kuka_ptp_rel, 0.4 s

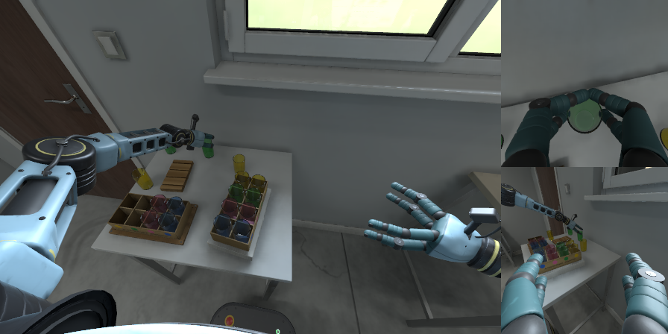R joints -25 18 40 135 -78 79 -144, 371 -248 264, 57 79 -22, 81 -58 -2, 112, tips 19 -66 131, 19 66 131, -19 66 131, -19 -66 131. L joints 81 40 -114 56 -83 13 -85, 726 312 93, 74 -18 -65, -23 -97 0, 0, tips 19 11 125, 19 -1 122, -19 -29 131, -19 30 131. Torso joints 751. Base. Camera 130 13 628, 65 11 -75, 16 -99 0

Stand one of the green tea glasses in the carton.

R: PTP_REL {A1 -0.16, A2 -0.14, A3 0.16, A4 0.20, A5 0.09, A6 0.06, A7 -0.04}
L: PTP_REL {A1 8.65, A2 10.44, A3 -2.25, A4 15.06, A5 -4.79, A6 3.58, A7 3.00}
L: GRIP(38.3)
L: SET_thumb({thumb_x 0.0, thumb_y 18.0, thumb_z 5.8})
L: SET_index({index_x 0.0, index_y -30.6, index_z 11.5})
L: SET_middle({middle_x 0.0, middle_y -28.9, middle_z 12.3})
L: SET_ring({ring_x 0.0, ring_y 28.4, ring_z 11.5})
